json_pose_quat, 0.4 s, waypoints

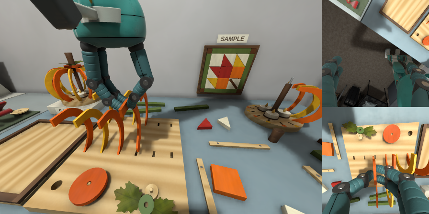R 378 -56 151, 5 -3 -100, 50 87 0, 0, tips 0 -10 145, 12 7 146, -12 7 146. L 299 371 316, 0 0 -100, 0 -100 0, 126, tips 0 75 145, 12 -74 147, -12 -74 147. Base. Head -25 29. Camera 190 -39 235, 79 -37 -48, -43 -90 0
{"right": {"position": [0.378, -0.056, 0.151], "rotation": [0.027, 0.257, 0.966, -0.007], "gripper": 0.000, "thumb": [0.000, -0.010, 0.145], "index": [0.012, 0.007, 0.146], "middle": [-0.012, 0.007, 0.146]}, "left": {"position": [0.299, 0.371, 0.316], "rotation": [0.001, 1.000, 0.001, 0.002], "gripper": 0.126, "thumb": [0.000, 0.075, 0.145], "index": [0.012, -0.074, 0.147], "middle": [-0.012, -0.074, 0.147]}, "base": [0.000, 0.000, 0.000], "head": [-0.441, 0.499]}

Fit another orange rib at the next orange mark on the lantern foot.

{"right": {"position": [0.378, -0.110, 0.183], "rotation": [0.028, 0.270, 0.963, -0.005], "thumb": [0.000, 0.006, 0.137], "index": [0.012, -0.006, 0.140], "middle": [-0.012, -0.006, 0.140]}}
